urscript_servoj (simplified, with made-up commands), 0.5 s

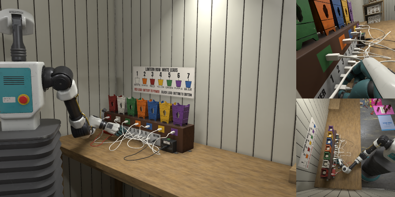R joints 23 12 55 -57 -91 159, 454 -522 41, 35 -71 -60, -81 -56 19, 2, tips 14 35 124, 16 60 125, 7 44 67, -10 40 61, -21 40 55. Torso joints 415. Base. Camera -1294 -363 530, 97 -18 -14, -18 -98 0
servoj([0.4033, 0.2092, 0.9683, -0.9887, -1.5906, 2.7725])
rq_move(250)
set_thumb([0.014, 0.035, 0.124])
set_index([0.016, 0.060, 0.125])
set_middle([0.007, 0.044, 0.067])
set_ring([-0.010, 0.040, 0.061])
set_little([-0.021, 0.040, 0.055])
set_torso([0.415])
set_base([0.000, 0.000, 0.0000])

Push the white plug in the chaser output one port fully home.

servoj([0.3651, 0.1952, 1.0524, -0.9995, -1.6277, 2.7397])
rq_move(220)
set_thumb([0.015, 0.027, 0.124])
set_index([0.014, 0.068, 0.125])
set_middle([0.007, 0.044, 0.073])
set_ring([-0.010, 0.040, 0.066])
set_little([-0.021, 0.039, 0.060])
